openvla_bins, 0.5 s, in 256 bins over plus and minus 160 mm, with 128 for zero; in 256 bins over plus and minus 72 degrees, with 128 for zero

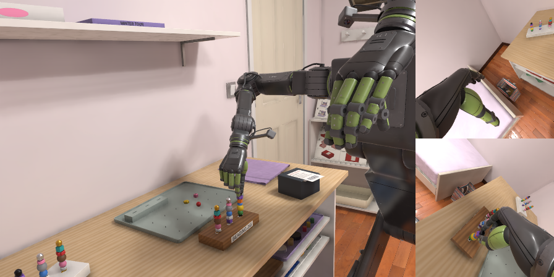R 100 167 1028, 7 97 22, -40 23 -89, 3, tips 16 34 125, 16 59 125, 6 45 75, -10 41 67, -21 39 60. L 219 -12 468, 7 97 22, 84 -18 51, 96, tips 15 12 123, 21 -106 124, 4 -106 125, -13 -107 122, -28 -104 102. Base. Camera 511, -7 -97 -22

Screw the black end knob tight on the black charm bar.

128 128 128 128 128 128 18 119 127 128 136 130 128 128 128 128 128 128 128 128 128 128 128 128 128 128 128 128 255 128 128 128 128 128 128 128 128 128 128 128 128 128 128 128 128 128 128
